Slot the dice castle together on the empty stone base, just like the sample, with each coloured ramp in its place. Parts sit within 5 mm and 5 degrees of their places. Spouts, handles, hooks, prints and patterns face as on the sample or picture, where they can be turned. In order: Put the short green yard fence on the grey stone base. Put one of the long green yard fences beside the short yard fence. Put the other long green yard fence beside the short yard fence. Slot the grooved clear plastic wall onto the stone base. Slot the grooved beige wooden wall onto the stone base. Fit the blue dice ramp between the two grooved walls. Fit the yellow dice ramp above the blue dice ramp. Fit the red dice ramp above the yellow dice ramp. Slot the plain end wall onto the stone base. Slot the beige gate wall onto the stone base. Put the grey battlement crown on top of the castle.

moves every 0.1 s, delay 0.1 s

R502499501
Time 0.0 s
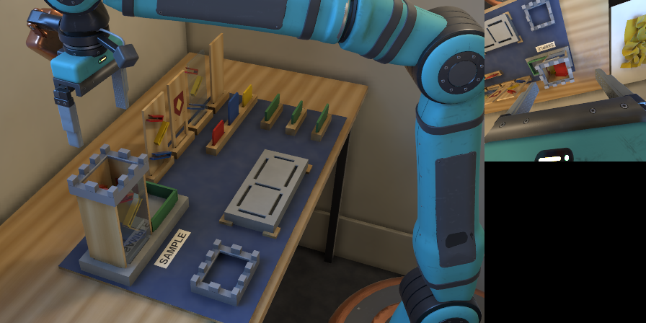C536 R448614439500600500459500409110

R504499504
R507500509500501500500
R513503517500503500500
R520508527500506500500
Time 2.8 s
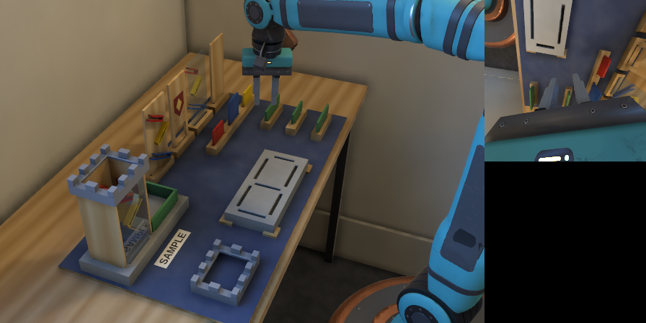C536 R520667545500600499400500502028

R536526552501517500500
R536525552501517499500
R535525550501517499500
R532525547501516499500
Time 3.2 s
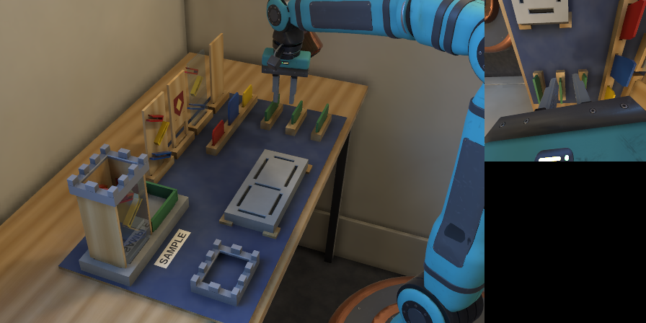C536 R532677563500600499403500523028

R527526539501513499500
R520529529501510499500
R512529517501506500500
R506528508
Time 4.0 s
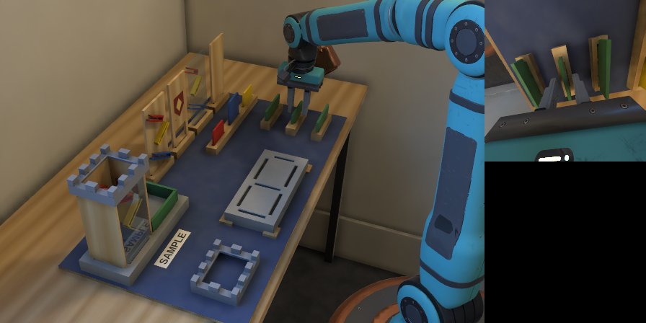C536 R540693575500600500407500537028

R500500499
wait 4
R500498499
R500497498
hold
hold
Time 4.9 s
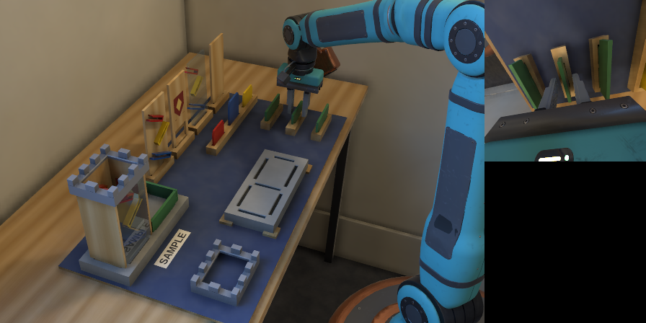C536 R540693575500600500407500536028

hold
R501499499500500500472
hold
hold
hold
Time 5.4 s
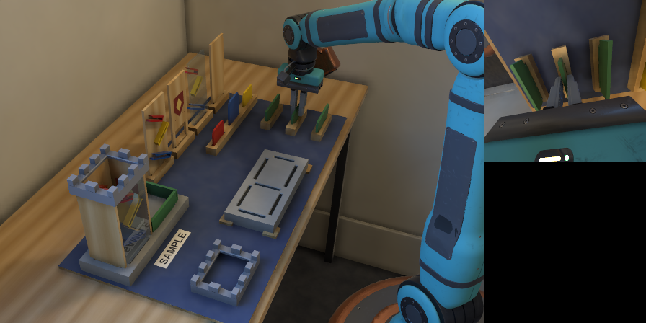C536 R540693575500600500407500536005

hold
R501495499
R501491499
R501481499
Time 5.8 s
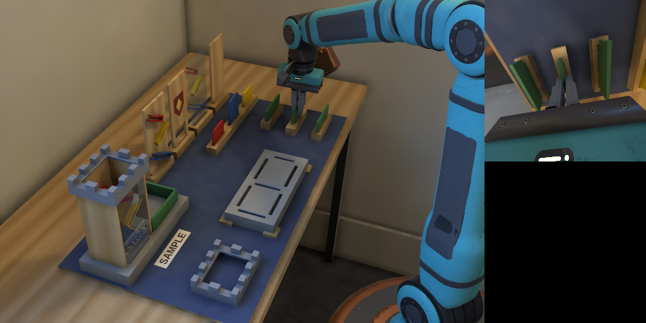C536 R540692575499600500407499537005

R501472498
R500468496500496499500
R499469493500492500500
R497475489500486500500
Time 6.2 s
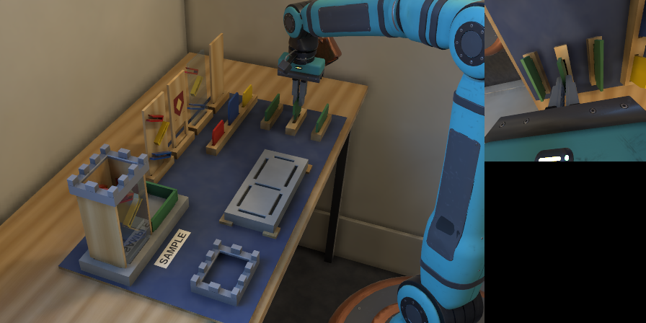C536 R540683575500600500406500533005

R497480485500482500500
R495483481500479500500
R495484477500477500500
R494485474500476500500
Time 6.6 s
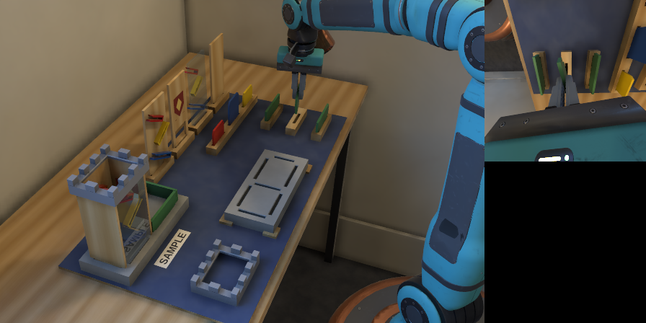C536 R538677569500600500401500510005

R493488471500476500500
R493490470500476500500
R493492469500476501500
R493493469500476501500
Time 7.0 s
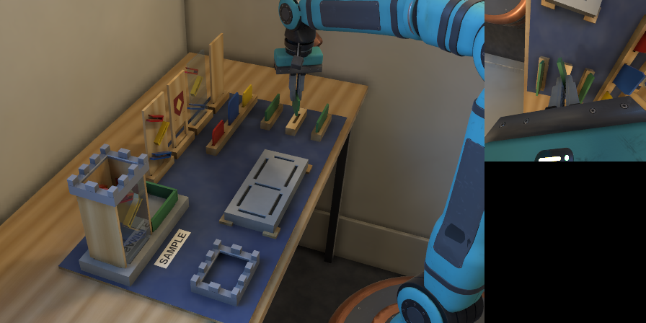C536 R536674559500600500402500481005

R493494469499476501500
R493496468499476500500
R493496468500476500500
R492497468500476500500
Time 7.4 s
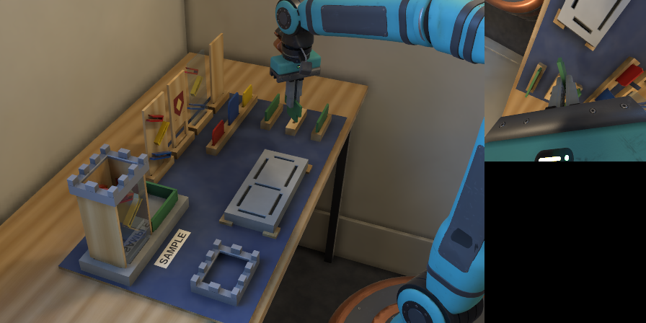C536 R533672548500600500412500453005

R493498469500476500500
R493501469499476500500
R493503470500477500500
R493505471500477501500
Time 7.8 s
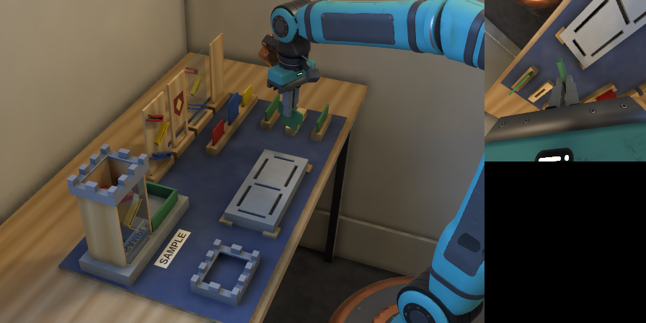C536 R531673538501600500429500430005

R494507473500476501500
R495509476499477501500
R495511479499477500500
R497514484500481500500
